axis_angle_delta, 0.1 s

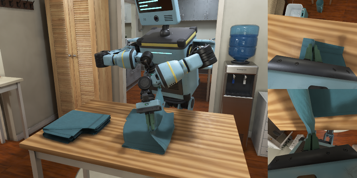R 230 40 190, -35 21 -91, 26 -91 -32, 2. L 619 218 110, 35 36 -86, 27 -92 -28, 5. Base. Camera 1382 670 551, -78 -56 -28, -58 81 -1

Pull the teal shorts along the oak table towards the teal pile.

right position: 0.4 -1.6 -1.4; rotation: 0.95 -0.22 -0.21 3.8; gripper: 0.2
left position: 0.3 -0.8 -0.7; rotation: 0.96 0.26 -0.13 2.6; gripper: 0.3
